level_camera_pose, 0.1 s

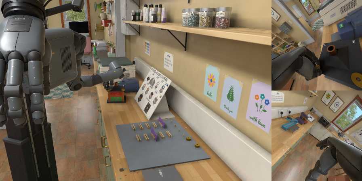R -161 130 333, -1 100 0, 19 1 -98, 96, tips 17 -13 122, 29 106 123, 6 107 125, -18 107 121. L -212 540 1627, 0 100 0, 70 0 -71, 15, tips 17 -32 124, 25 -62 124, 6 -64 125, -14 -43 56. Base. Camera 660, 0 32 95, 100 0 0
R460533333499600500519501402096t500500500i500500500m500500500r500500500 L447635657500600500570500429015t500500500i500500500m500500500r500500500 B500500500

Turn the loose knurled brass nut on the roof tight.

L447635657500600500557500418000t503471488i499513496m500514494
